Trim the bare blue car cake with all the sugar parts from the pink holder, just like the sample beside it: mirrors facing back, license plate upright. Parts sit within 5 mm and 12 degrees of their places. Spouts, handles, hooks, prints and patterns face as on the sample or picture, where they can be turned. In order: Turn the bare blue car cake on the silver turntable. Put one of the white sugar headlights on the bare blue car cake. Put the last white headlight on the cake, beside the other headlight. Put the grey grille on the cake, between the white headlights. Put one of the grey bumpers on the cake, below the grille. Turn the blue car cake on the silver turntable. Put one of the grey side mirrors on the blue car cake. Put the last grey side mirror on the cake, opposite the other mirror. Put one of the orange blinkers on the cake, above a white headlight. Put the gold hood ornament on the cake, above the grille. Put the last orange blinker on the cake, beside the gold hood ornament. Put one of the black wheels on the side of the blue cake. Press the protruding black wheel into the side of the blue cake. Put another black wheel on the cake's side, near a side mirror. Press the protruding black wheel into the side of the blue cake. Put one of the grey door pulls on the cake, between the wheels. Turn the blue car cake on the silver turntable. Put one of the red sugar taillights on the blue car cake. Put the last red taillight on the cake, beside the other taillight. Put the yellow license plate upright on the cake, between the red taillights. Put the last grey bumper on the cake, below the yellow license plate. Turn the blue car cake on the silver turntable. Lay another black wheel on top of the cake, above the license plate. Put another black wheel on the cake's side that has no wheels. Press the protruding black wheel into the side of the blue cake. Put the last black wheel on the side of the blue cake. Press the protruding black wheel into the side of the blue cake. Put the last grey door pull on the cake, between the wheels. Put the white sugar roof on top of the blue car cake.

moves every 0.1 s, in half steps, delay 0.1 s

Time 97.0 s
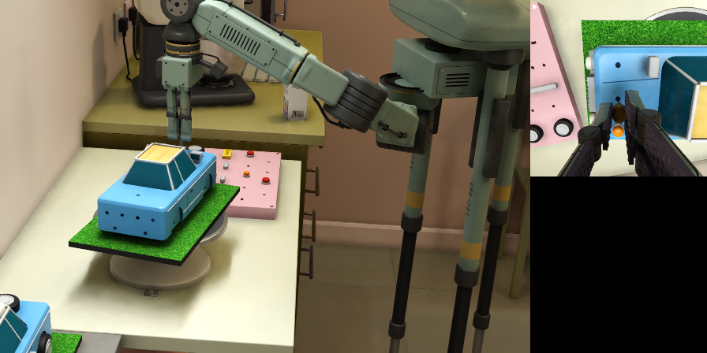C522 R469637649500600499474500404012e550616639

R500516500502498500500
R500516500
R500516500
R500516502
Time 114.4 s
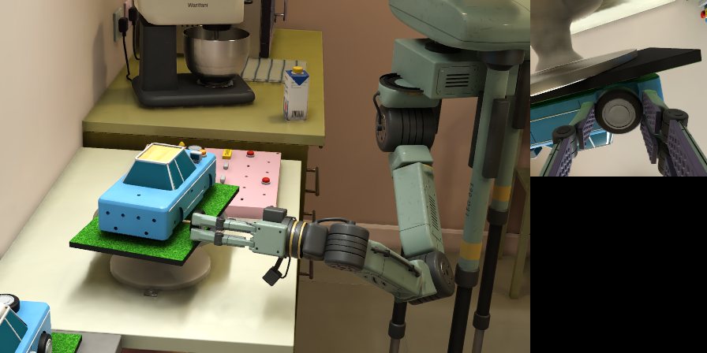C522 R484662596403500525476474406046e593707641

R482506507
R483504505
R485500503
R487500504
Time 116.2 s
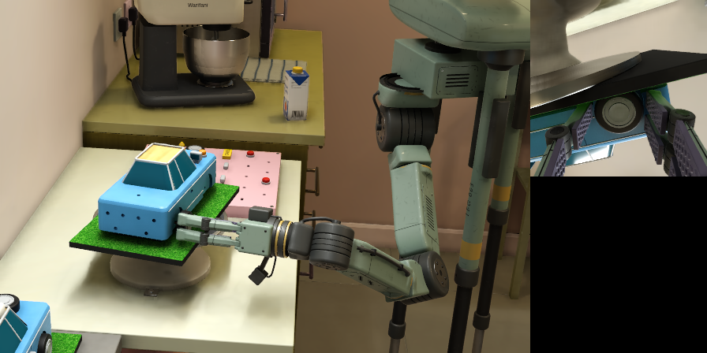C522 R480662597403500525476475406054e591708641

R518500489509504498500
R511500484516508493496
R502498480522510490500
R496496477525510488500
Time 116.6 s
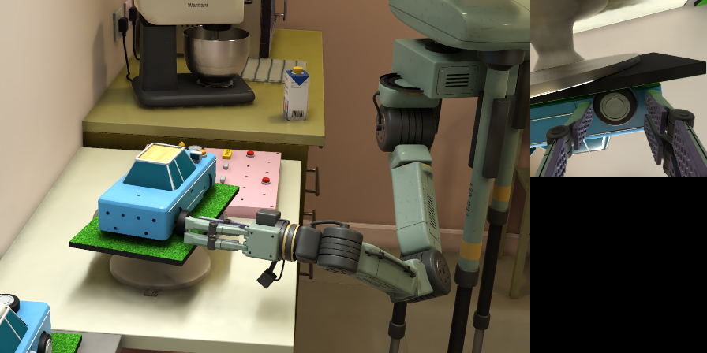C522 R483662593404501530471486405050e590704638

R493498480524510490500e490462476
R493498482522508492500
R494500487518506493500
R496500491511506494500
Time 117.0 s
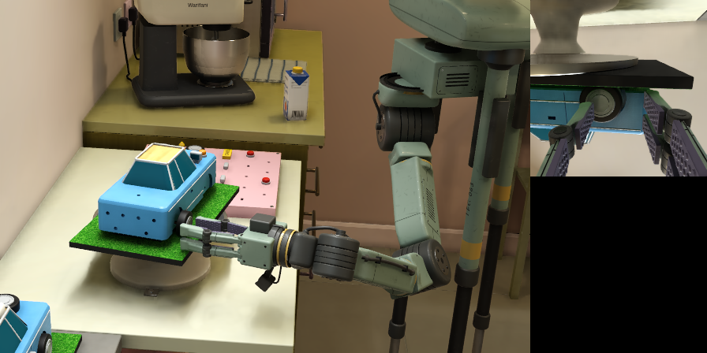C522 R482662590407502536464503407050e588697634

hold
hold
hold
R494504501502502500500
R487508502
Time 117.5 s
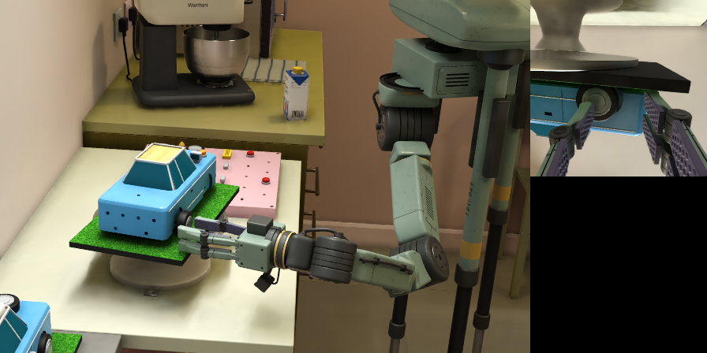C522 R481662589408502538462506408050e587696633

R489514502
R498516502498498500500
R497516504498490498500
R495516503501482494500
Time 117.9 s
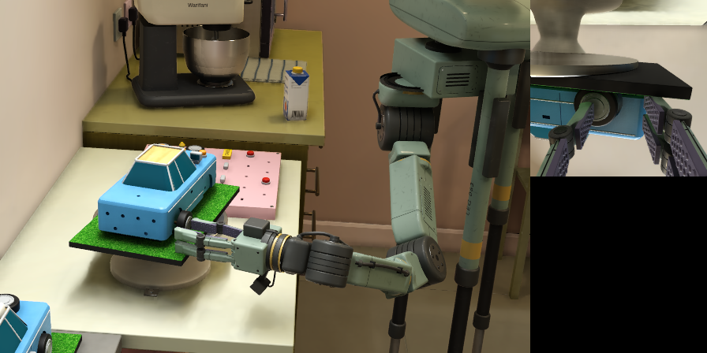C522 R480663589407501537463505407050e587698635

R493516503503478494500
R493516505503476494500
R493516505503474494500
R493514505503476494500e529524520
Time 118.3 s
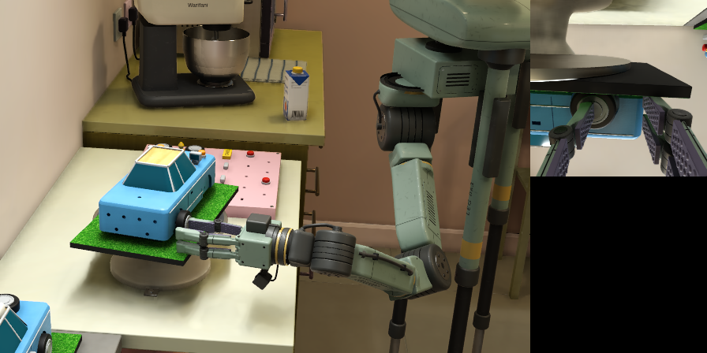C522 R479663590402502521480504402050e592705639

R493514505503476494500
R493514505503478494500
R493514503503482494500
R491514502505484495500
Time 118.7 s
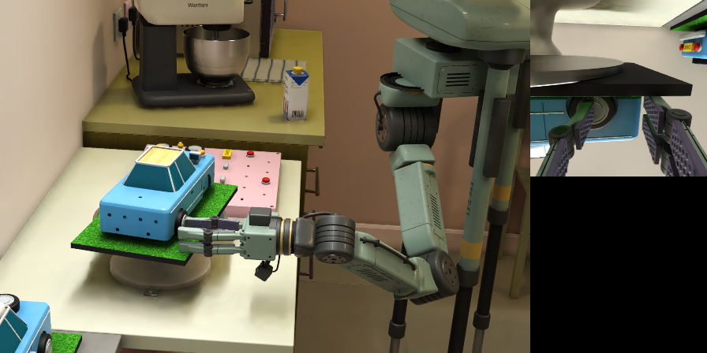C522 R479663592400503504496504400050e596709643

hold
hold
hold
R496504499503498496500
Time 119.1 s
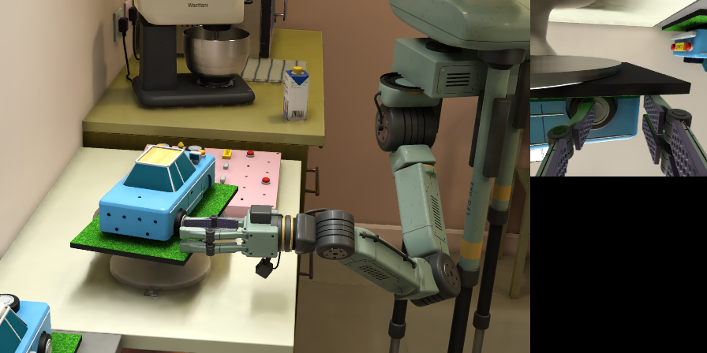C522 R479663592400502501499504400050e596710643

R504496499500500500500
R516490499500498498500
R534486502501498494514
R563486510498500487500e545488498
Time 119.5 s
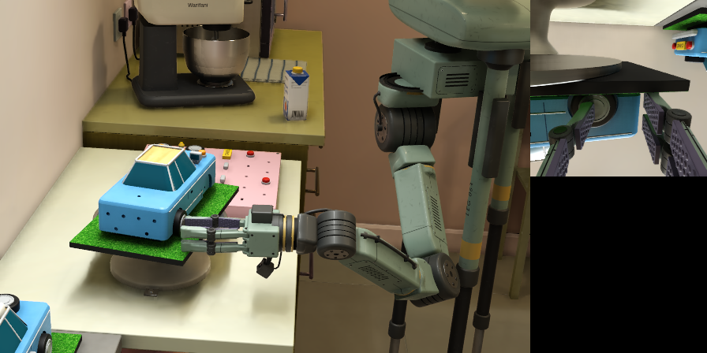C522 R482661592400503501499504400050e598709643

R583488523497504481500e562482497
R587482547496504475500e565476498
R571476568495506473500e560472497
R551472587495506473500e550462491
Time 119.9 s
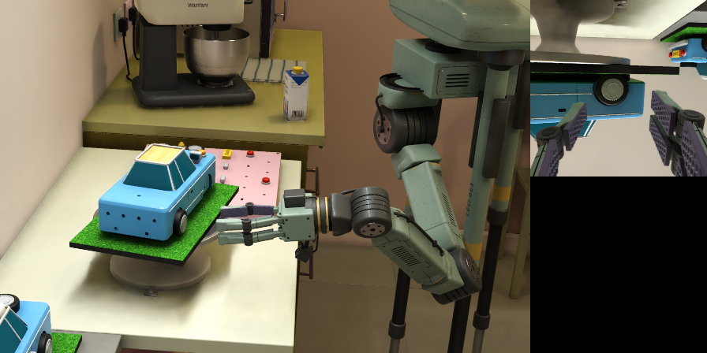C522 R500657602402521503497501400064e612705643

R533470598495506473500e542454483
R514468602495506473500e527442473
R499470606495508473500e513432464
R486470607495508473500e500420457
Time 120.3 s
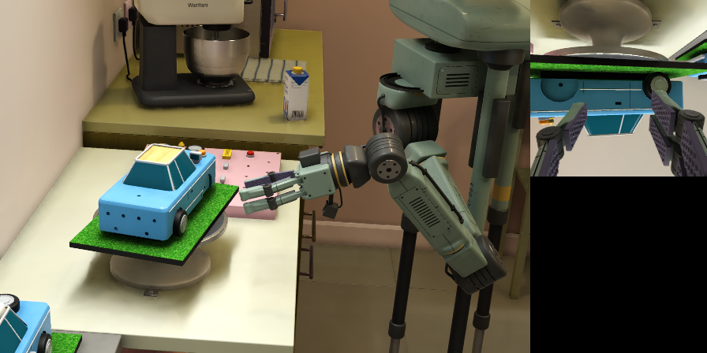C522 R504651621408538505495499400064e618693638

R479472604496506475500e486410455
R473472605496506475500e470400454
R467472604495506475500e458390454
R461476599495506475500e443386459
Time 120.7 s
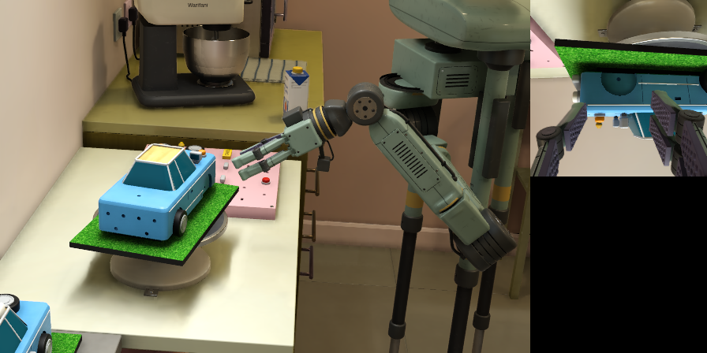C522 R498644646419558506490496401064e613671628

R458478598496506475500e427382468
R454480595496506475500
R450482595496506475500
R446484592496504475500
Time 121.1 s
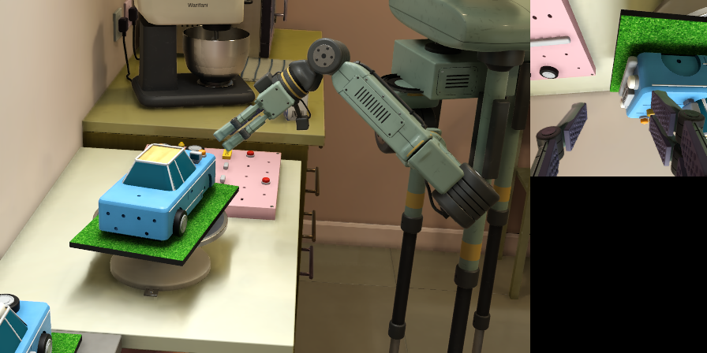C522 R488640667432573507485496401064e594645623

R444488591495504475500e391394517
R441492591495506475500e387402530
R437494588496506475500e385416542
R433502585496504475500e383432552
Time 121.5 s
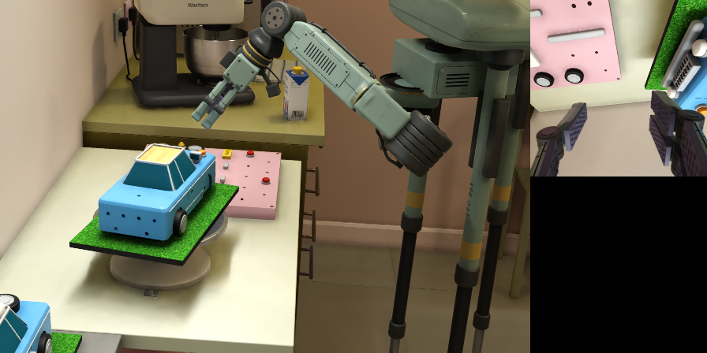C522 R477638685446584507481496402064e568624629

R430508583495504475500e379448561
R431520577494506477500e373488562
R428532572496506477500e374504568
R430554560496504475500
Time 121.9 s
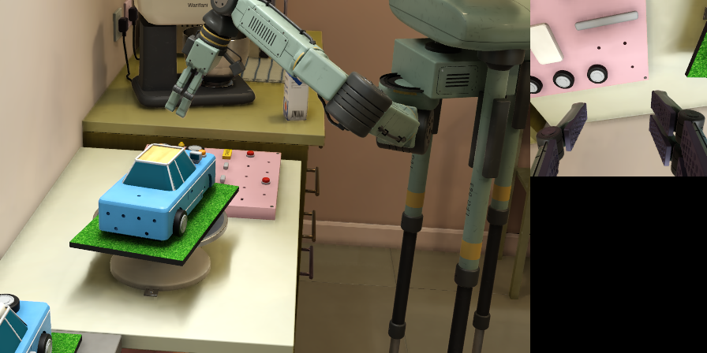C522 R459642704466594505477497403064e541618643

R438570552495504475500
R449586535494504477500
R461598521496506477500e442536540
R476608510496506475500e458532531
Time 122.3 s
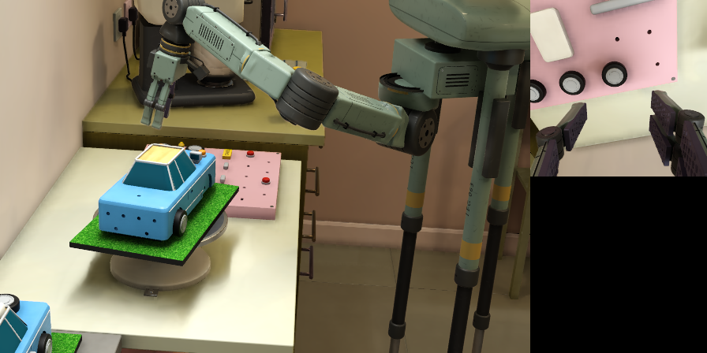C522 R448657712483599502473498404064e523623655

R487604504496504477500e465534524
R494592501497502483500e475534514
R498572500498502491500
R502550500
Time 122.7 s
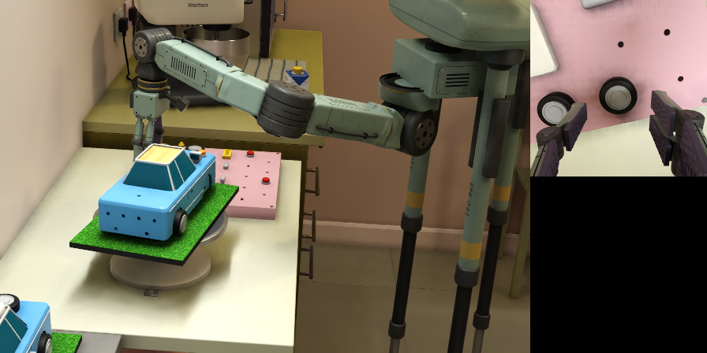C522 R446678713499600500471500404064e517630659

R502534500500500500500
R500516498
hold
R500500500
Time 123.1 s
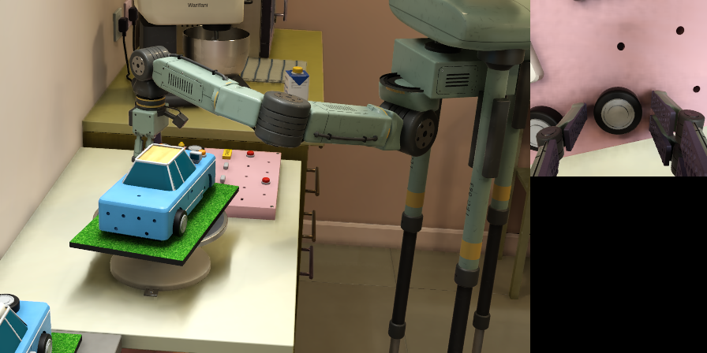C522 R446684713499600500470500404064e517633658

hold
R500500500500500500460
R500500500500500500460
R500498500500500500460
R500500500500500500460
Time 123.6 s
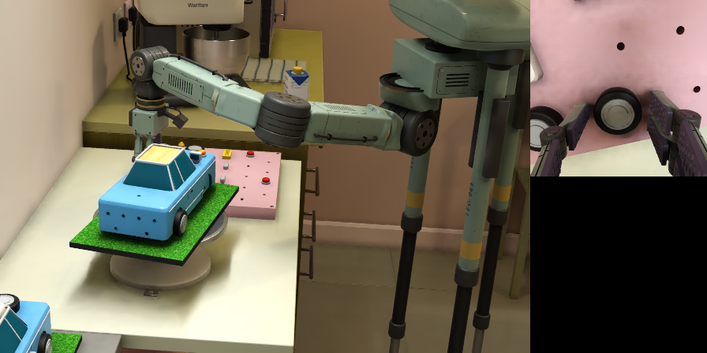C522 R446684713499600500470500404053e517633658

R500500500500500500460
R500500500500500500490
R500500500500500500490
R500500500500500500490
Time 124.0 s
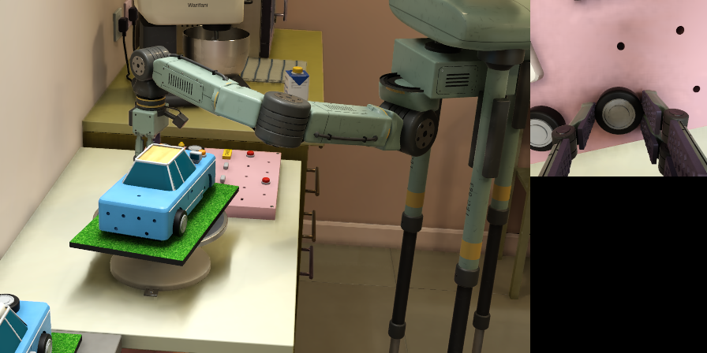C522 R446684713499600500470500404046e517633658

R500498500
R500486500
R500468498
R509452494501502506500e521470488
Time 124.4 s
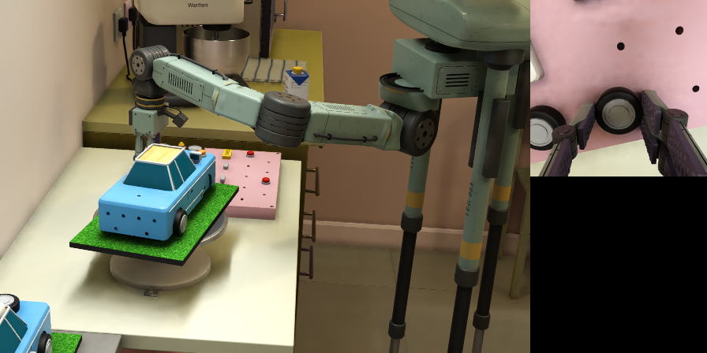C522 R446681713499600500470500405046e517631658

R521444484503502517500
R543442465505502527500
R562446448506504532500
R572452440506504536500
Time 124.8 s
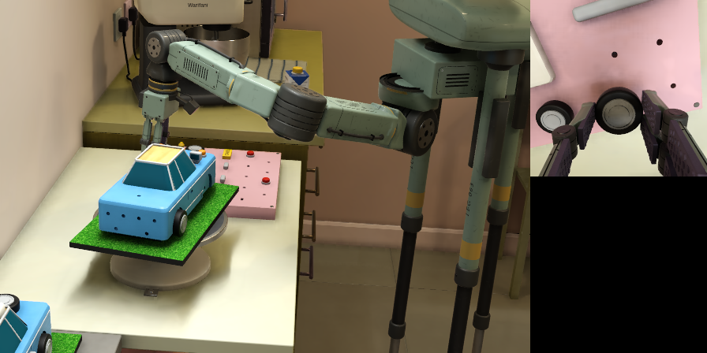C522 R455669706480598503469496405046e533626645

R572460438506504536500e627510416
R571464434506504536500e636524423
R572468432508504536500e640546434
R572472428508504536500e649564444
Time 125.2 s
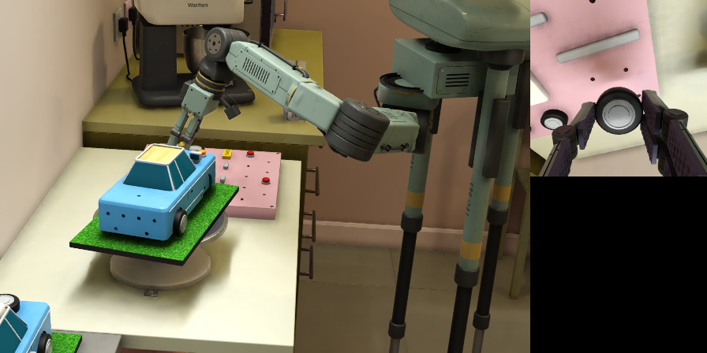C522 R469661694457590507468492406046e563632628

R570474428506504536500e648580460
R570476428506504536500e651598475
R569480423505504538500
R567482421505504538500
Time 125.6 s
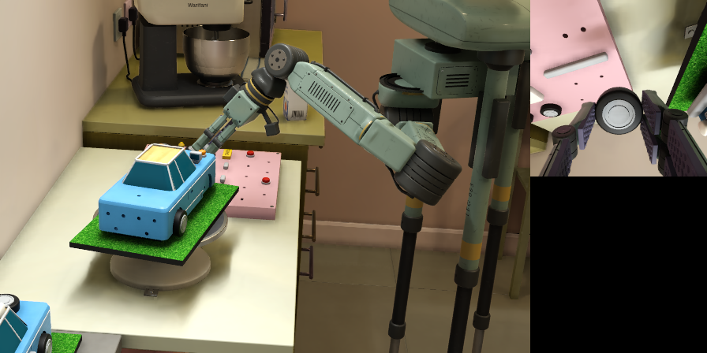C522 R485656678433574512468486406046e596653623

R565486421508504536500e627638538
R564490416507504538500e613642560
R560494416505504538500e586642573
R555498412506504536500e557634580
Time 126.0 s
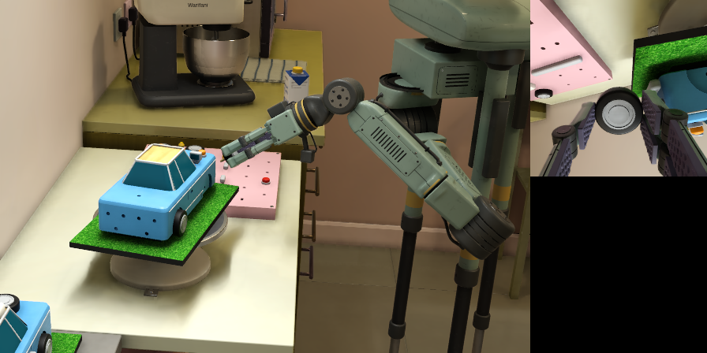C522 R500653660415550517470481406046e620684635

R549506411506504536500e529626583
R534516407505504538500e499618581
R508526412506504536500e473600568
R466534441506504536500e447586553
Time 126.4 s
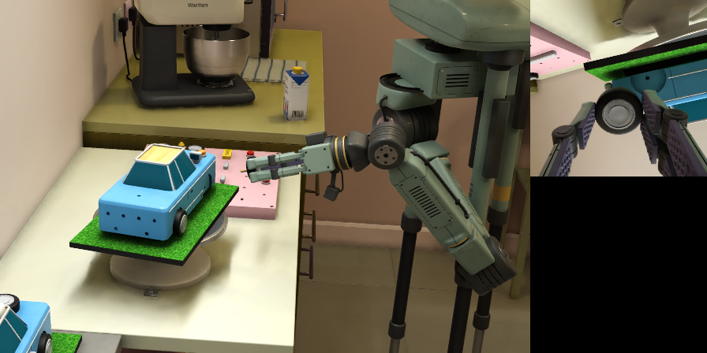C522 R509655640405524521473477407046e621710652

R431534475506504534500e435572543
R431524497504502525500
R454512506501500514500
R479504506
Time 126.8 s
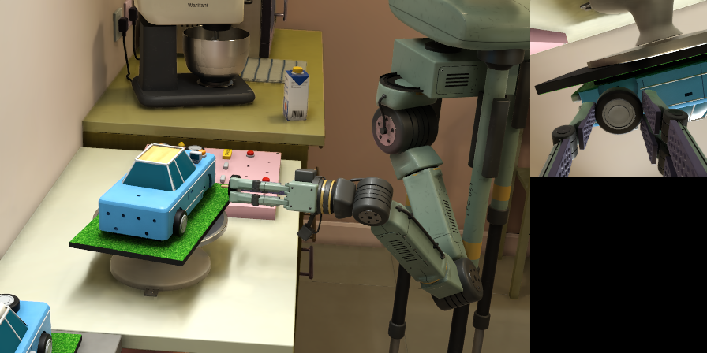C522 R497661635403501524476474406046e610721659

R493502503502500502500
hold
hold
R491502502
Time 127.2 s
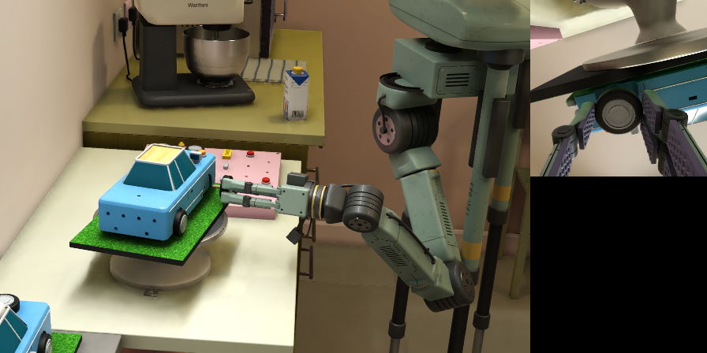C522 R496661635403500524477474406046e609722660

R485506505
R480506507
R483504505
R483502503
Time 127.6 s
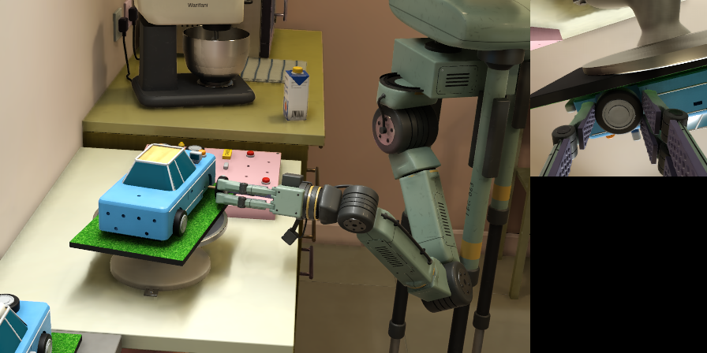C522 R493662636403500525476474406046e607722660

R485500503
R489498504
R492500501
R494500501
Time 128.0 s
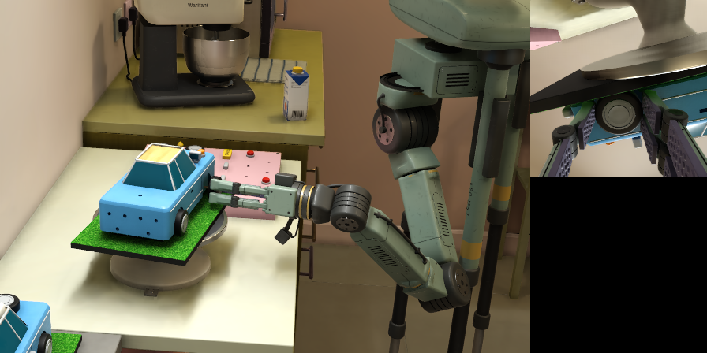C522 R490662637403500525476475406046e606722659

hold
hold
hold
R498498500500496500500
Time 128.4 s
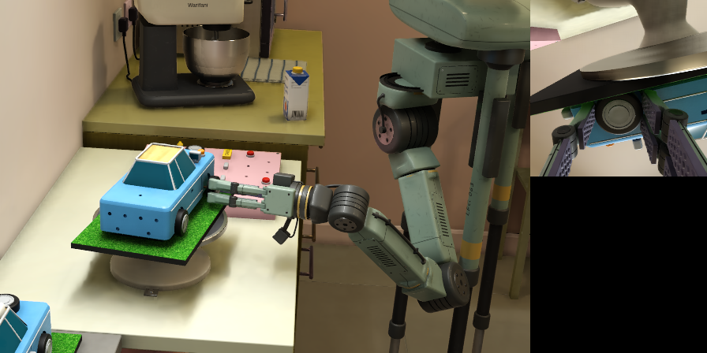C522 R490662637403500525476475406046e606722659

R500498502500494500510
R500500502500496500508
hold
hold
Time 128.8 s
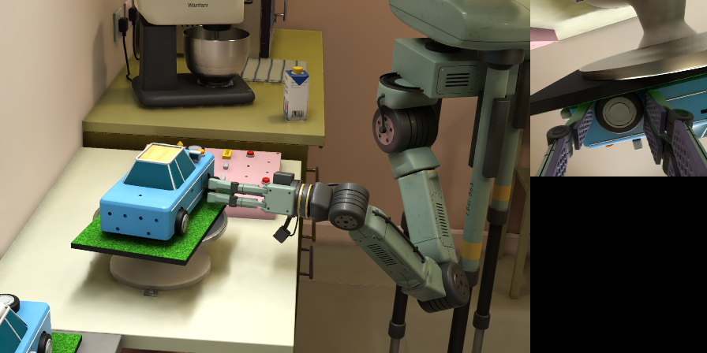C522 R490662637402500522479475406054e606723660

R502500500
R514500499e511500504
R525500498500498500496e516506513
R524502513498488502500e512522535
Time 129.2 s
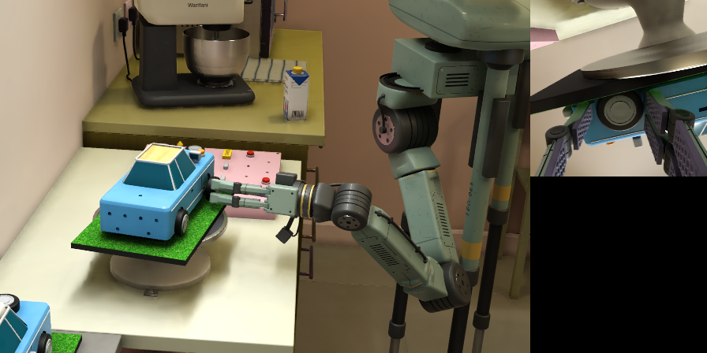C522 R492662637402500521479475406051e608723661

R517504530498478502500
R506504532500480500500
R502502523500486500500
R500500510500492500500
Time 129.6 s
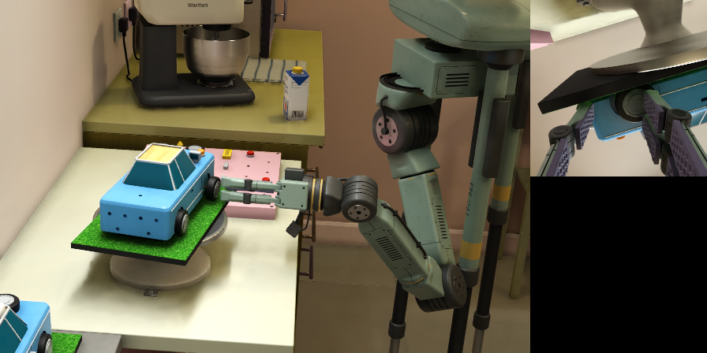C522 R495663643400499507494474404050e607730672

hold
R500500500
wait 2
R494504501
R489508504500498502500
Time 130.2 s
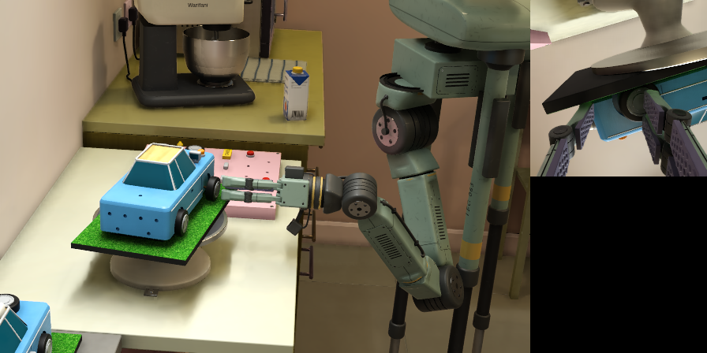C522 R494663643400499506494474404050e607731672

R491514504
R496516501500502498500
R496516497499512494500
R494516497498520491500
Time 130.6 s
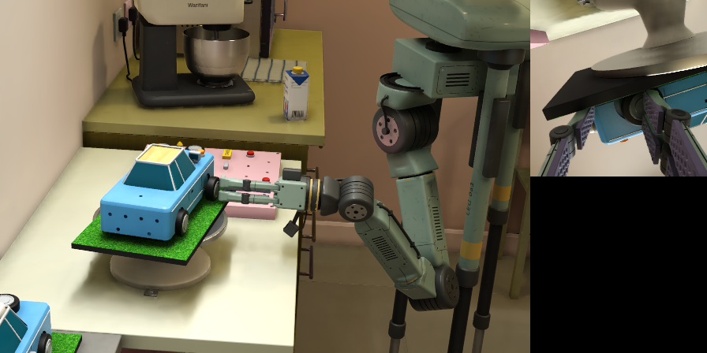C522 R493664644400498507493475403049e606731672

R492516497496524491500
R491514496494526491500e512462443
R489514494494526491500e509458443
R489512494494524491500
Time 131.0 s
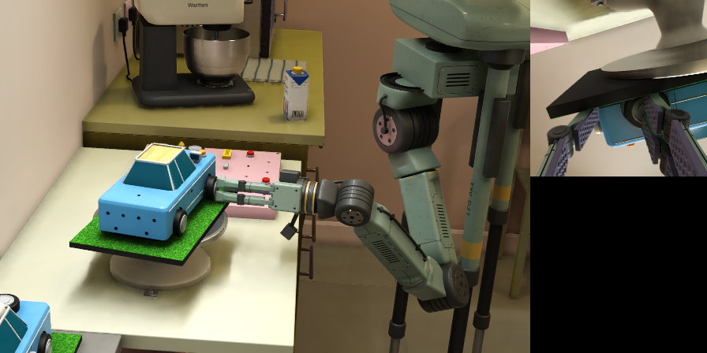C522 R492664644404503528473475407049e609723661

R487512494494522491500
R487512495494522491500
R488512498493518493500
R487512502495516493500
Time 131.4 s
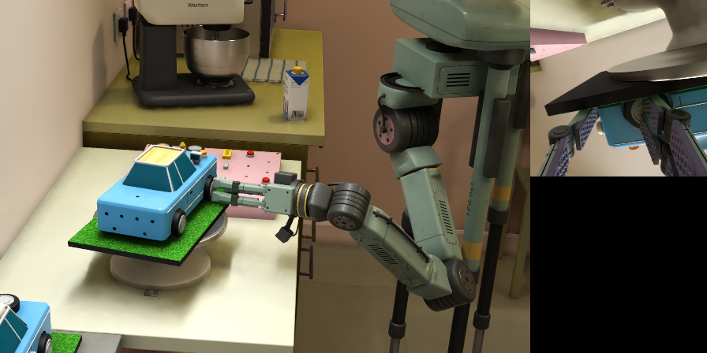C522 R492664642409507540459475412049e607718654

hold
hold
R491512504
hold
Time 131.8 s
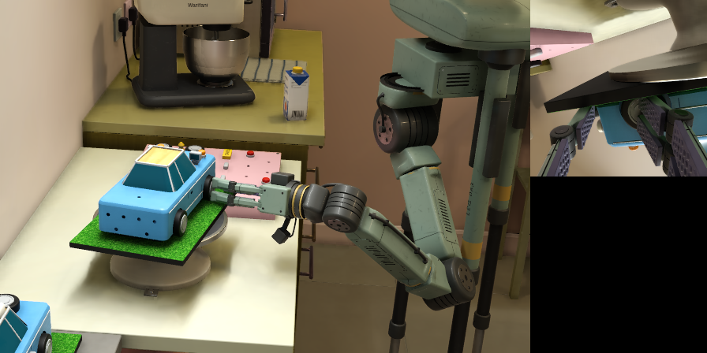C522 R491664642410507543457476413049e606716652

hold
R498504502496502497500
R502496498500500500500
R511490494
R521486494494504497477
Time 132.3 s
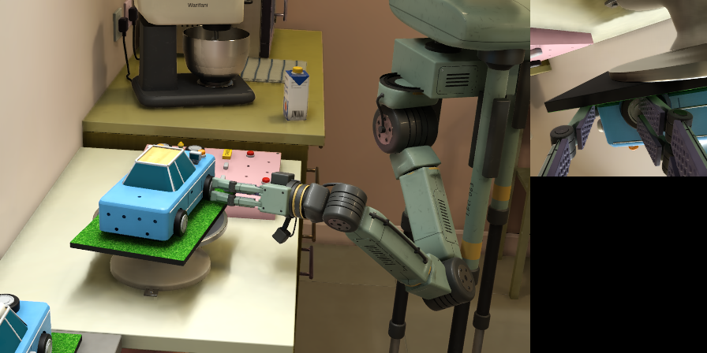C522 R492663642410507543457476413049e607716652

R531484508486508489500e522464471
R532486526481512484500e525450462
R522488545477516482500e518444457
R512492557473516479500e506438454
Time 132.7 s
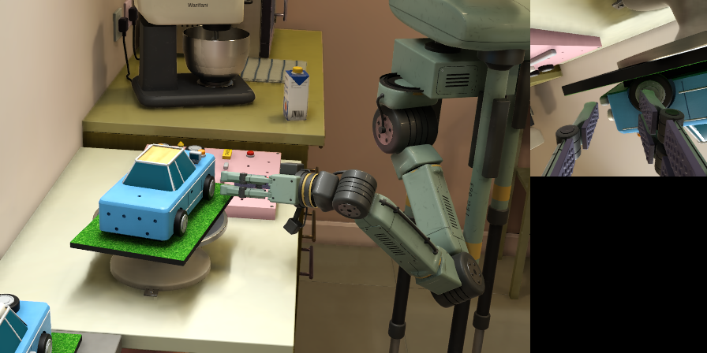C522 R498660647415522548447470420029e611707645

R503496562473516479500e498436455
R497498560475516481500e490438457
R493502562475516481500e484432456
R491504561473516481500
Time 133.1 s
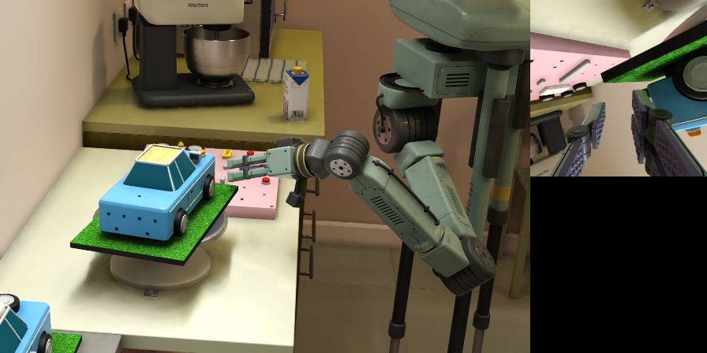C522 R498659659425542551435465432027e610692635

R491506559473516481500
R491508559475516481500
R489510561475516479500
R487510559475516479500e447418470
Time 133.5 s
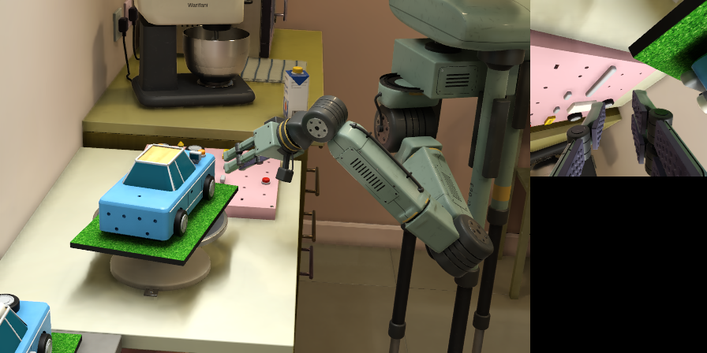C522 R496661672439563548422464448027e601677627

R487510559475516481500e444414475
R488512557475516481500
R487514559473516481500
R487516559473516479500
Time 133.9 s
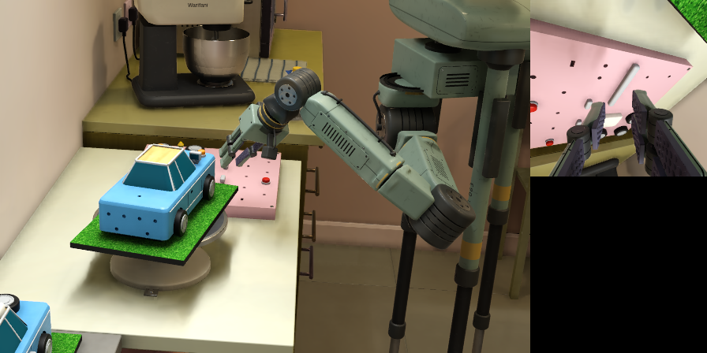C522 R493663685456580541412469465027e586658622

R488516557475516481500
R488516555475516481500e416424513
R488518555475516481500
R488520555475516481500
